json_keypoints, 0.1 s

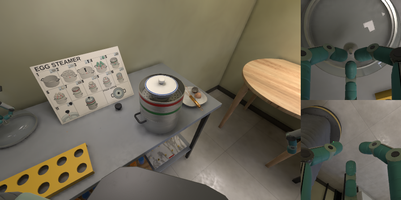R 350 -343 218, 0 -1 -100, -36 -93 1, 30, tips 0 -23 146, 20 12 146, -20 12 146. L 300 763 81, 0 -1 -100, 72 -69 0, 12, tips 0 14 132, 12 -7 132, -12 -7 133. Base. Head 14 44. Camera 104 21 570, 70 17 -70, 24 -97 0
{"right": {"points": [349.8, -342.6, 337.8, 358.5, -319.7, 217.6, 340.5, -366.7, 217.9], "thumb": [0.0, -23.5, 146.4], "index": [19.5, 11.8, 146.3], "middle": [-20.1, 11.6, 146.5]}, "left": {"points": [300.2, 763.4, 201.2, 311.4, 751.4, 81.2, 288.0, 773.8, 81.2], "thumb": [0.0, 14.4, 132.3], "index": [12.2, -7.2, 132.0], "middle": [-12.2, -7.0, 132.6]}, "base": [0.0, 0.0, 0.000], "head": [0.243, 0.769]}

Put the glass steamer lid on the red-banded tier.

{"right": {"points": [349.7, -342.6, 337.8, 358.5, -319.7, 217.7, 340.4, -366.8, 218.0], "thumb": [0.0, -23.6, 146.1], "index": [19.6, 11.9, 146.2], "middle": [-20.0, 12.0, 146.8]}, "left": {"points": [299.9, 763.9, 184.0, 311.6, 751.9, 64.1, 288.3, 774.2, 63.9], "thumb": [0.0, 14.7, 131.5], "index": [12.5, -7.3, 132.2], "middle": [-12.0, -6.5, 132.0]}}
